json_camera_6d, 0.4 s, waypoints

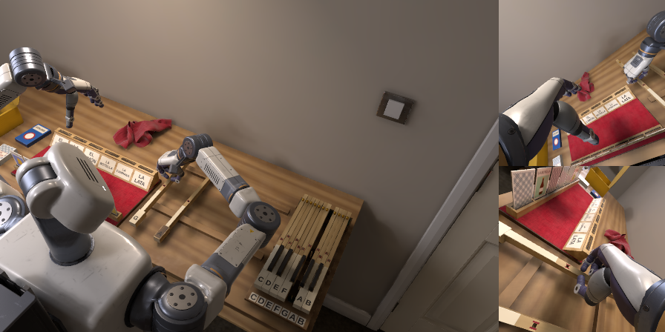R -271 47 1331, -8 71 70, -88 -38 28, 1, tips 18 34 106, 18 58 108, 7 43 69, -10 41 62, -22 40 55. L -475 -152 1119, -6 72 70, -46 60 -66, 96, tips 15 12 123, 21 -106 124, 4 -106 125, -13 -107 122, -28 -104 102. Base. Camera 1031, 6 -71 -70
{"right": {"position": [-0.271, 0.047, 1.331], "rotation": [-0.466, 0.594, -0.656, -0.881, -0.378, 0.284], "gripper": 0.001, "thumb": [0.018, 0.034, 0.106], "index": [0.018, 0.058, 0.108], "middle": [0.007, 0.043, 0.069], "ring": [-0.010, 0.041, 0.062], "little": [-0.022, 0.040, 0.055]}, "left": {"position": [-0.475, -0.152, 1.119], "rotation": [0.886, 0.360, -0.292, -0.459, 0.599, -0.656], "gripper": 0.096, "thumb": [0.015, 0.012, 0.123], "index": [0.021, -0.106, 0.124], "middle": [0.004, -0.106, 0.125], "ring": [-0.013, -0.107, 0.122], "little": [-0.028, -0.104, 0.102]}, "base": [0.000, 0.000, 0.000]}

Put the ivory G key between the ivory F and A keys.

{"right": {"position": [-0.269, 0.027, 1.311], "rotation": [-0.464, 0.594, -0.657, -0.882, -0.376, 0.283], "gripper": 0.000, "thumb": [0.018, 0.036, 0.105], "index": [0.018, 0.055, 0.107], "middle": [0.007, 0.043, 0.069], "ring": [-0.010, 0.040, 0.061], "little": [-0.021, 0.040, 0.055]}, "left": {"position": [-0.475, -0.152, 1.119], "rotation": [0.886, 0.360, -0.292, -0.459, 0.599, -0.656], "gripper": 0.096, "thumb": [0.015, 0.012, 0.123], "index": [0.021, -0.106, 0.124], "middle": [0.004, -0.106, 0.125], "ring": [-0.013, -0.107, 0.122], "little": [-0.028, -0.104, 0.102]}, "base": [0.000, 0.000, 0.000]}
